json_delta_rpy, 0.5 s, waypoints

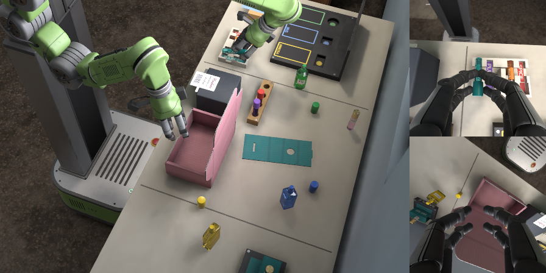R 439 -249 1025, 24 0 -97, -51 85 -13, 20, tips 18 -18 147, 18 18 147, -18 18 147, -18 -18 147. L 460 216 871, -50 -1 -86, -1 100 0, 0, tips 18 7 146, 18 -6 146, -18 -16 147, -18 17 147. Base. Camera 763 -905 2094, -20 51 -83, 93 36 0

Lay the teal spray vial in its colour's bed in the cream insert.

{"right": {"position": {"x": 0.0, "y": 0.0, "z": -0.1}, "rotation": {"roll": 0.3, "pitch": -0.2, "yaw": -0.3}, "index": {"index_x": 0.0, "index_y": -0.2, "index_z": 0.1}, "middle": {"middle_x": 0.0, "middle_y": -0.2, "middle_z": 0.1}, "ring": {"ring_x": 0.0, "ring_y": -0.2, "ring_z": 0.2}}, "left": {"position": {"x": -0.4, "y": -1.0, "z": -11.2}, "rotation": {"roll": 0.0, "pitch": -0.2, "yaw": -0.1}, "thumb": {"thumb_x": 0.0, "thumb_y": -2.0, "thumb_z": -1.0}, "index": {"index_x": 0.0, "index_y": 3.9, "index_z": -1.6}, "middle": {"middle_x": 0.0, "middle_y": 6.3, "middle_z": -1.6}, "ring": {"ring_x": 0.0, "ring_y": -6.0, "ring_z": -1.5}}, "base": {"forward": -0.6, "left": -0.5, "turn_left": 0.0}}
